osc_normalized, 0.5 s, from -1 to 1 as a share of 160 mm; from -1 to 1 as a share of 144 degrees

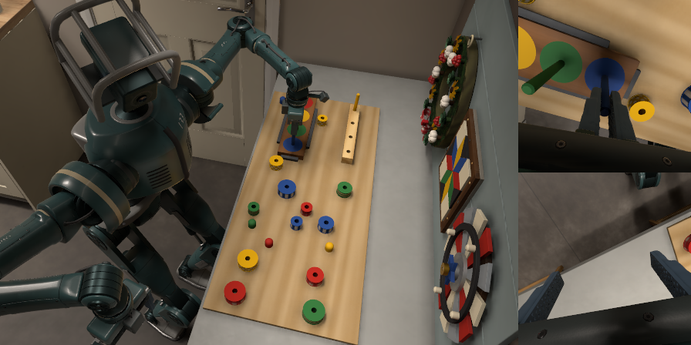R 291 -389 240, 0 0 -100, 0 100 0, 110. L 288 410 108, 0 0 -100, 36 -93 0, 11. Base. Camera 660 -532 1121, -30 56 -78, 88 48 0

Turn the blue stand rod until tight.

[0.000, 0.000, 0.000, 0.000, 0.000, 0.000, -1.00, -0.003, 0.000, 0.001, -0.001, -0.001, -0.221, 0.59, 0.000, 0.000, 0.000]
